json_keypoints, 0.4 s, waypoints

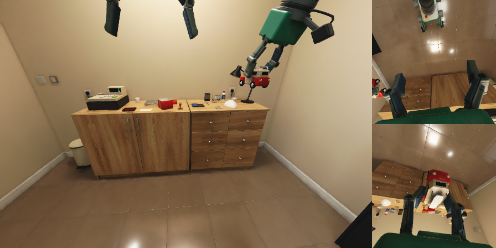R 484 -284 1309, 39 12 -91, -8 99 10, 39. L 401 -9 1375, 0 0 -100, 0 100 0, 116. Base. Camera 133 -19 1325, 90 -15 -41, -17 -99 0
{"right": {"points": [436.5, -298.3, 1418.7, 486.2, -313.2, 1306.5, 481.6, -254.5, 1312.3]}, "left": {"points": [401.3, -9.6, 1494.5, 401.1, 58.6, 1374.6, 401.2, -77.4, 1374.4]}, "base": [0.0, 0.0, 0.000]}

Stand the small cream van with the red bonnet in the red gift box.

{"right": {"points": [436.8, -298.6, 1418.7, 485.9, -308.0, 1307.1, 482.2, -260.4, 1311.7]}, "left": {"points": [401.7, -10.0, 1494.4, 401.4, 58.2, 1374.5, 401.4, -77.8, 1374.3]}, "base": [114.6, 26.1, -0.011]}
